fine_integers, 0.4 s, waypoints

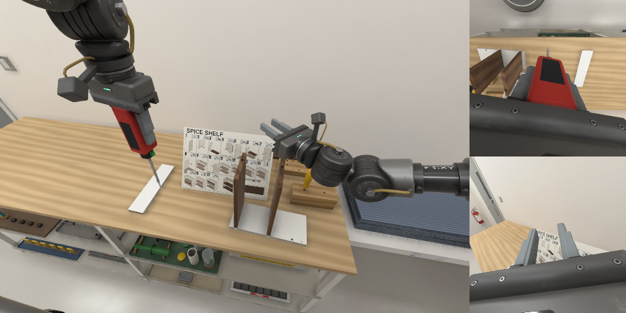R 636 25 454, 69 73 0, 73 -69 0, 32. L 415 282 535, 1 0 -100, 20 98 0, 42. Base. Head 12 42. Camera 131 20 773, 73 16 -67, 21 -98 0
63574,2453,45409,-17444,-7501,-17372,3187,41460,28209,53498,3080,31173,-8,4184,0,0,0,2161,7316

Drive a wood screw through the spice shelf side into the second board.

63626,2269,45402,-17438,-7490,-17369,3187,41532,27983,53590,3082,31185,19,3216,-2283,-149,1365,2133,7316
